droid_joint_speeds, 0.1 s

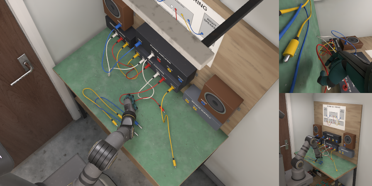R joints -2 35 13 119 -33 -42 -30, 544 200 41, 68 8 -73, 29 88 37, 10, tips 15 23 91, 14 55 92, 5 37 63. Torso joints 539. Base. Camera 158 -264 1593, 26 29 -92, 74 -67 0

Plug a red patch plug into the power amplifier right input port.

[0.00, 0.00, 0.00, 0.00, 0.00, 0.00, 0.00, 0.92, 0.000, 0.019, 0.000, 0.006, -0.024, 0.000, 0.000, 0.000, 0.000, 0.000, 0.000, 0.000, 0.00]
